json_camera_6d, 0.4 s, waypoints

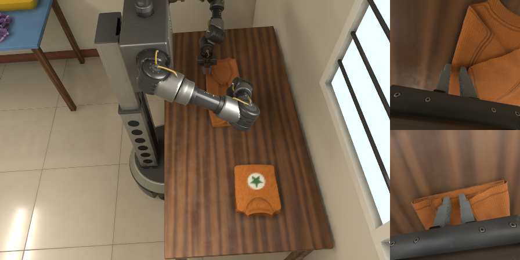R 191 -48 1676, 5 53 85, -100 7 1, 18. L 70 -342 1861, 4 53 85, 100 -7 -1, 18. Base. Camera 1427, -4 -53 -85
{"right": {"position": [0.191, -0.048, 1.676], "rotation": [0.057, 0.845, -0.532, -0.997, 0.074, 0.009], "gripper": 0.018}, "left": {"position": [0.070, -0.342, 1.861], "rotation": [-0.052, -0.846, 0.530, 0.998, -0.066, -0.008], "gripper": 0.018}, "base": [0.000, 0.000, 0.000]}

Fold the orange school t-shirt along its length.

{"right": {"position": [0.173, -0.088, 1.611], "rotation": [0.310, 0.800, -0.514, -0.950, 0.284, -0.130], "gripper": 0.018}, "left": {"position": [0.058, -0.380, 1.799], "rotation": [0.203, -0.833, 0.514, 0.978, 0.149, -0.144], "gripper": 0.018}, "base": [0.000, 0.000, 0.000]}
